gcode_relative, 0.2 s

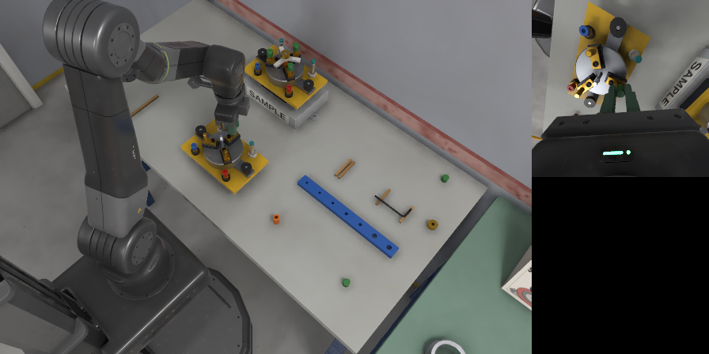R 460 83 124, 0 0 -100, 86 51 0, 16. Base. Camera 34 -464 1068, 35 35 -87, 69 -72 -1

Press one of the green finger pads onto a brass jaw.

G91 G1 X0.1 Y0.0 Z0.9 A0.0 B-0.2 C0.0 S30.8
